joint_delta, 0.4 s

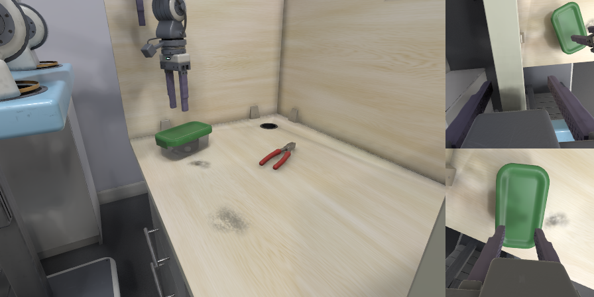R joints -30 32 116 0 32 8, 619 11 145, 0 0 -100, 38 -93 0, 41. L joints 4 -4 117 0 68 -4, 574 204 364, 0 0 -100, 0 -100 0, 80. Torso joints 705. Camera 419 -707 340, 38 83 -41, 90 -43 -2

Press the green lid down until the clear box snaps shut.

R504394579507530491539 L500500501500499500500
